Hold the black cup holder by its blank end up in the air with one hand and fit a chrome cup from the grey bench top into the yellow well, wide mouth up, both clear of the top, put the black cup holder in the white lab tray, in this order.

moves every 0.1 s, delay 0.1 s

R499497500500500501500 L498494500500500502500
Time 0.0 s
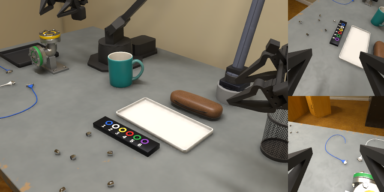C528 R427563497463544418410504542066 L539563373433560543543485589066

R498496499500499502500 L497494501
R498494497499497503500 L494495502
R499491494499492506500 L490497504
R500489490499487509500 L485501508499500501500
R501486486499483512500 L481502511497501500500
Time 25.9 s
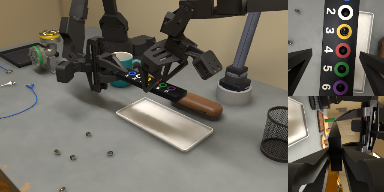C528 R490582430577504436500400494013 L507583413476595521564499577066

hold
L499497500500500501460
L499496500500500501460
L499496500500500501460
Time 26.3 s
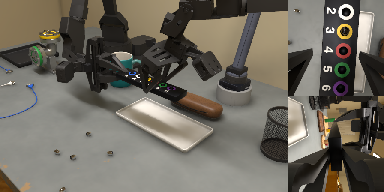C528 R490582430577504436500400494013 L507583413476595521564500577055

L499496500500500501460
L498496498500499501460
L498496498500499501490
R501493498498499500526 L498495498500499501490
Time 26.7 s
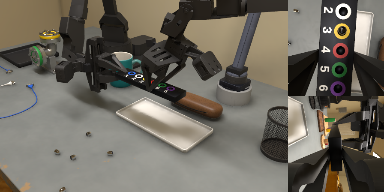C528 R490582430577504436500400494013 L507583413476595521564500577044

L498495498500499501490
L498494498
hold
hold
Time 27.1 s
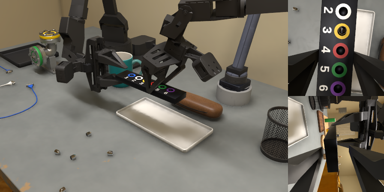C528 R490582430577504436500400494039 L507584413476595520564500577044

hold
R500493498
R500493501
R499492505 L498491499501500502500
R492489512497499499500 L499485499501500503500
R483486519 L501480498502500504500
R474482523 L510481495502501505500
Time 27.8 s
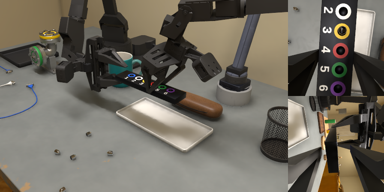C528 R490582432578503437499400494039 L507584413477595520564499577044

R472481524 L518483493
R477482521 L520490497502502505500
R485484516 L517503504502502503500
R492487510 L512516513501504502500
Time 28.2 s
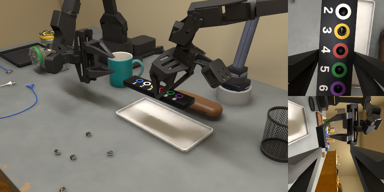C528 R481578440577502437499400495039 L513589411478595520565499576044

L508521520501505502500
L505526522501505503500
L503532519501504502500
L500528513
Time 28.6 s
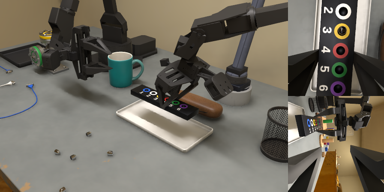C528 R480577441578502437499400495039 L516599416479595521569499572044

L498519507501501501500
L497508503
hold
L497495502
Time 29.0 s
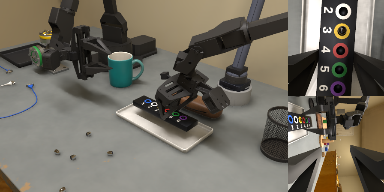C528 R480577441578502437499400495039 L517605418480596521570499572044

hold
L497494502
L497496502501500503500
L497499502
L497504502
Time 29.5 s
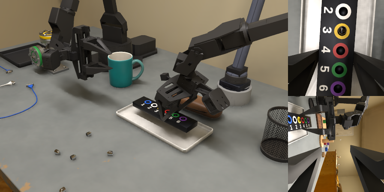C528 R480577441578502437499400495039 L517606418479596521570499572044

L497507502501500503500
L498508502
L498506502
L498503503
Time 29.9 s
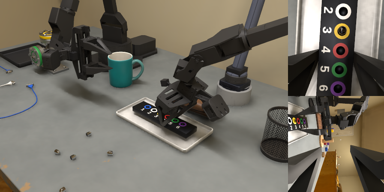C528 R480577441578502437499400495039 L517611417479595521570500572044

hold
L497496503
hold
hold
L498496503501500502514
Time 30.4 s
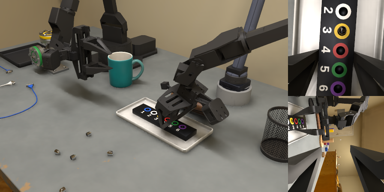C528 R480577441578502437499400495039 L516612417478595521569500572044

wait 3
L498492503
L496485503502500503500
L497474503
L501459500501500503500
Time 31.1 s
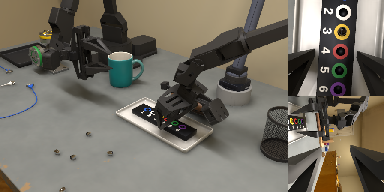C528 R480577441578502437499400495039 L516612418478595522569500572058

L506443497
R500493501 L512430493
L515434491
L516447491
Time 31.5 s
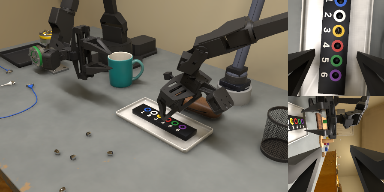C528 R480577441578502437499400495039 L519600416478595521570500572058

L512461493501499503500
L507473495
hold
hold
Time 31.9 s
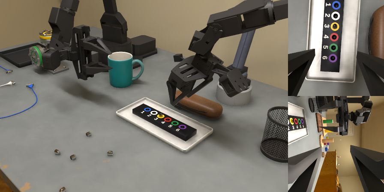C528 R480577441578502437499400495039 L523592414477595521569500572058

hold
hold
hold
hold
